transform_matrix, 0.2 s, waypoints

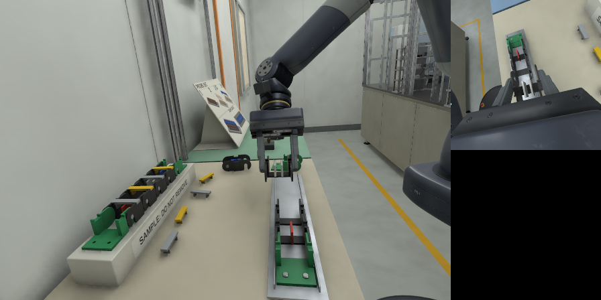R 496 -30 984, 19 62 -76, 95 -30 0, 53. Base. Camera 641 441 1179, -8 -95 -30, -99 12 -11
matrix: 0.227 0.955 0.193 0.496 0.729 -0.298 0.616 -0.030 0.645 0.001 -0.764 0.984; gripper: 0.053
base: 0.000 0.000 0.000

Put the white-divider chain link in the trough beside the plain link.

matrix: 0.227 0.955 0.189 0.486 0.729 -0.295 0.618 -0.026 0.646 -0.002 -0.763 0.984; gripper: 0.044
